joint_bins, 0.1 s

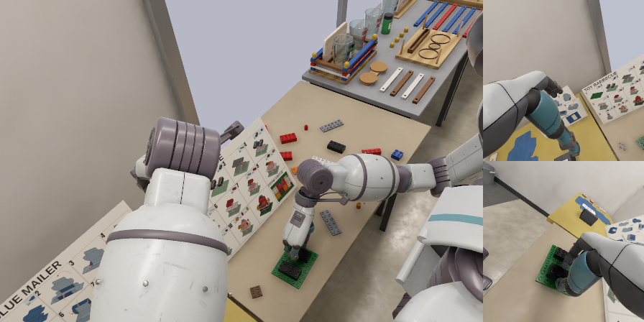R joints 27 21 -42 117 50 -81 -39, 412 76 36, 0 2 -100, -3 100 2, 12, tips 22 35 153, 24 80 154, 9 55 79. L joints 105 80 -66 134 78 -85 53, 520 328 506, 0 0 -100, -100 0 0, 119, tips 22 14 152, 30 -130 154, 6 -130 154. Torso joints 535. Base. Camera 109 518 1052, 50 -46 -74, -76 -64 -12

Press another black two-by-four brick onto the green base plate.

128 128 128 127 128 129 127 0 128 128 128 128 128 128 128 128 128 128 128 128 128 128 128 128 255 128 128 128 128 128 128 128 128 128 128 128 128 128
